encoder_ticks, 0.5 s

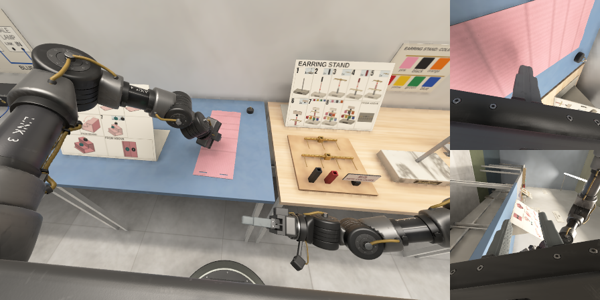R joints 57 50 -121 131 22 10 109, 289 -42 907, 6 100 -2, -30 4 95, 44. L joints 98 17 -125 96 -30 -24 44, 645 75 869, 54 -29 -79, 69 -37 62, 0. Torso joints 708. Base. Camera 127 6 1400, 64 5 -76, 8 -100 0
2691,2612,668,3534,2302,2157,3288,44,3164,2246,622,3139,1703,1779,2554,0,708,0,0,2048

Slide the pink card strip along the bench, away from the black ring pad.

2634,2573,689,3413,2323,2240,3497,44,3164,2246,622,3139,1703,1779,2554,0,708,0,0,2048
